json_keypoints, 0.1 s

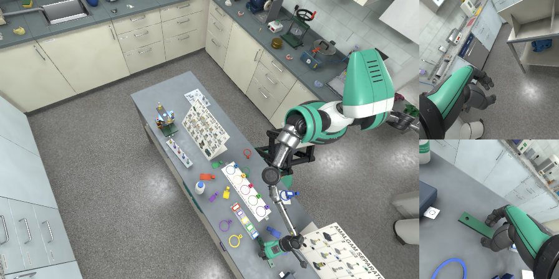R 564 -463 15, 0 0 -100, 16 -99 0, 35, tips 15 22 124, 24 73 126, 7 72 125, -10 40 66, -21 39 60. L 467 402 321, 0 0 -100, -92 39 0, 18, tips 15 -31 124, 23 -64 125, 6 -63 125, -10 -40 66, -22 -39 59. Base. Camera 384 -872 1214, -42 20 -88, 25 96 10
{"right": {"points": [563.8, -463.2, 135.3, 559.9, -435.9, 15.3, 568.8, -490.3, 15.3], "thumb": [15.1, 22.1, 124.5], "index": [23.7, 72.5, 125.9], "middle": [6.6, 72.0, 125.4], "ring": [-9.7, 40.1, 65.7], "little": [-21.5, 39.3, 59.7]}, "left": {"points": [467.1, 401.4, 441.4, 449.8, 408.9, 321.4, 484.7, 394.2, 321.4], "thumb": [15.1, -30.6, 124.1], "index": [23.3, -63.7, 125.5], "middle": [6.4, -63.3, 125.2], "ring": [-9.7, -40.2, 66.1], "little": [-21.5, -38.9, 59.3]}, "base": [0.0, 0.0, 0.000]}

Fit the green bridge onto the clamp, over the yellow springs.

{"right": {"points": [563.9, -463.2, 133.9, 560.7, -440.8, 14.0, 567.9, -484.7, 13.8], "thumb": [15.0, 27.7, 124.5], "index": [23.7, 65.3, 125.9], "middle": [6.6, 66.9, 125.4], "ring": [-9.8, 40.0, 65.6], "little": [-21.4, 39.3, 58.9]}, "left": {"points": [467.5, 401.1, 441.4, 450.1, 408.6, 321.4, 485.0, 393.9, 321.4], "thumb": [15.1, -29.9, 124.2], "index": [23.7, -64.0, 125.5], "ring": [-9.8, -40.3, 65.9], "little": [-21.1, -39.2, 59.4]}, "base": [-0.1, 0.0, 0.000]}
